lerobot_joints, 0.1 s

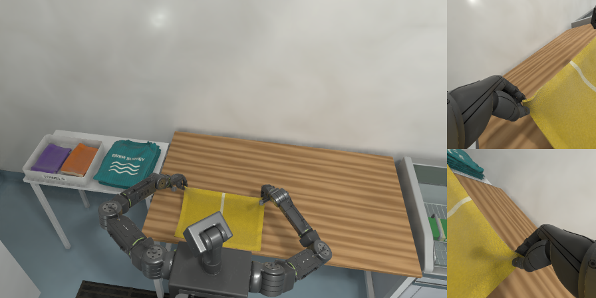R joints 53 45 -54 96 51 -55 25, 617 -194 143, 14 13 -98, 93 34 18, 2, tips 12 28 105, 18 42 105, 3 43 106, -10 38 103, -23 40 92. L joints 78 57 -93 87 98 -28 7, 615 211 142, 5 -34 -94, -93 33 -17, 1, tips 12 -32 105, 18 -48 106, 3 -43 105, -11 -40 103, -23 -42 92. Torso joints 729. Base. Camera -529 -100 1651, 69 7 -72, 13 -99 3
{"right_j1.pos": 53.3, "right_j2.pos": 45.3, "right_j3.pos": -53.9, "right_j4.pos": 95.9, "right_j5.pos": 50.8, "right_j6.pos": -55.0, "right_j7.pos": 24.6, "right_grip.pos": 2, "right_thumb_x.pos": 12.0, "right_thumb_y.pos": 27.9, "right_thumb_z.pos": 105.3, "right_index_x.pos": 17.6, "right_index_y.pos": 41.6, "right_index_z.pos": 105.3, "right_middle_x.pos": 3.3, "right_middle_y.pos": 42.8, "right_middle_z.pos": 105.7, "right_ring_x.pos": -10.5, "right_ring_y.pos": 38.2, "right_ring_z.pos": 102.5, "right_little_x.pos": -22.8, "right_little_y.pos": 40.3, "right_little_z.pos": 92.0, "left_j1.pos": 78.3, "left_j2.pos": 56.6, "left_j3.pos": -92.5, "left_j4.pos": 86.6, "left_j5.pos": 97.7, "left_j6.pos": -27.8, "left_j7.pos": 6.7, "left_grip.pos": 1, "left_thumb_x.pos": 12.5, "left_thumb_y.pos": -32.3, "left_thumb_z.pos": 104.6, "left_index_x.pos": 17.7, "left_index_y.pos": -47.6, "left_index_z.pos": 105.6, "left_middle_x.pos": 3.3, "left_middle_y.pos": -43.5, "left_middle_z.pos": 104.9, "left_ring_x.pos": -10.9, "left_ring_y.pos": -39.9, "left_ring_z.pos": 102.5, "left_little_x.pos": -23.5, "left_little_y.pos": -41.7, "left_little_z.pos": 91.7, "t1.pos": 729.1, "forward.pos": 0.0, "left.pos": 0.0, "turn_left.pos": 0.0}

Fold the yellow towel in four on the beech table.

{"right_j1.pos": 53.3, "right_j2.pos": 45.3, "right_j3.pos": -53.9, "right_j4.pos": 95.9, "right_j5.pos": 50.8, "right_j6.pos": -55.0, "right_j7.pos": 24.6, "right_grip.pos": 0, "right_thumb_x.pos": 12.5, "right_thumb_y.pos": 32.2, "right_thumb_z.pos": 104.3, "right_index_x.pos": 17.3, "right_index_y.pos": 39.1, "right_index_z.pos": 104.2, "right_middle_x.pos": 3.3, "right_middle_y.pos": 42.1, "right_middle_z.pos": 105.1, "right_ring_x.pos": -10.5, "right_ring_y.pos": 38.2, "right_ring_z.pos": 102.5, "right_little_x.pos": -22.9, "right_little_y.pos": 40.2, "right_little_z.pos": 92.0, "left_j1.pos": 78.1, "left_j2.pos": 56.4, "left_j3.pos": -92.3, "left_j4.pos": 86.1, "left_j5.pos": 98.2, "left_j6.pos": -27.8, "left_j7.pos": 5.9, "left_grip.pos": 0, "left_thumb_x.pos": 12.6, "left_thumb_y.pos": -33.3, "left_thumb_z.pos": 104.2, "left_index_x.pos": 17.4, "left_index_y.pos": -46.2, "left_index_z.pos": 104.6, "left_middle_x.pos": 3.3, "left_middle_y.pos": -43.4, "left_middle_z.pos": 104.9, "left_ring_x.pos": -10.9, "left_ring_y.pos": -39.9, "left_ring_z.pos": 102.5, "left_little_x.pos": -23.4, "left_little_y.pos": -41.7, "left_little_z.pos": 91.7, "t1.pos": 729.1, "forward.pos": 0.0, "left.pos": 0.0, "turn_left.pos": 0.0}
